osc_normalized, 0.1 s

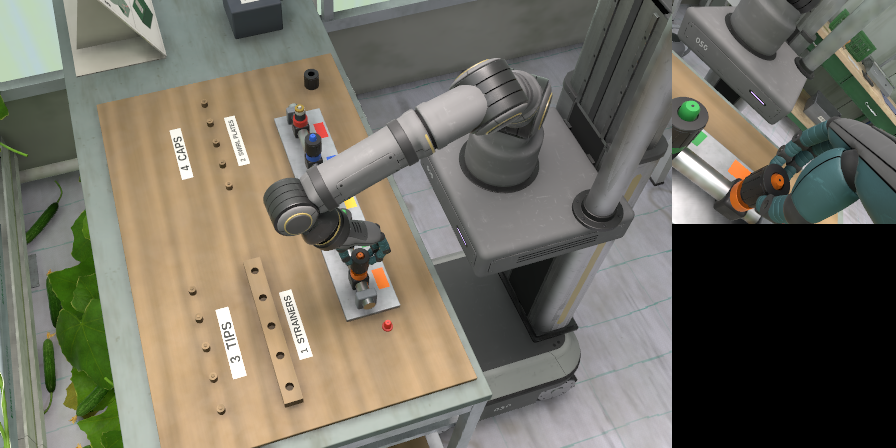R 393 168 109, -1 0 -100, -100 9 1, 23, tips 12 21 104, 20 57 105, 5 55 105. Base. Camera 626 767 1135, -17 -54 -82, -95 30 0

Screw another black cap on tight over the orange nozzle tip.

[0.000, -0.001, -0.002, -0.002, -0.001, -0.224, 0.81, 0.001, 0.006, 0.000, 0.000, -0.007, 0.000, 0.000, 0.000, 0.000, 0.000, 0.000, 0.000]
